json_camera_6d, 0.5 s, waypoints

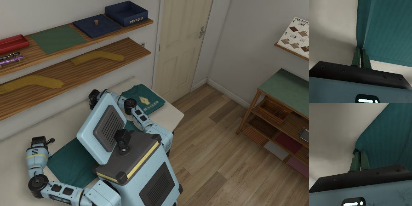R -478 89 1918, -9 71 70, 71 54 -45, 6. L -732 390 1583, -9 71 70, 73 53 -44, 6. Base. Camera 1456, 8 -71 -70
{"right": {"position": [-0.478, 0.089, 1.918], "rotation": [0.698, -0.451, 0.556, 0.710, 0.538, -0.455], "gripper": 0.006}, "left": {"position": [-0.732, 0.390, 1.583], "rotation": [0.683, -0.471, 0.559, 0.726, 0.527, -0.443], "gripper": 0.006}, "base": [0.000, 0.000, 0.000]}

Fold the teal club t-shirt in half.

{"right": {"position": [-0.474, 0.094, 1.919], "rotation": [0.698, -0.453, 0.554, 0.710, 0.533, -0.459], "gripper": 0.006}, "left": {"position": [-0.729, 0.395, 1.584], "rotation": [0.683, -0.470, 0.559, 0.726, 0.522, -0.448], "gripper": 0.005}, "base": [0.000, 0.000, 0.000]}
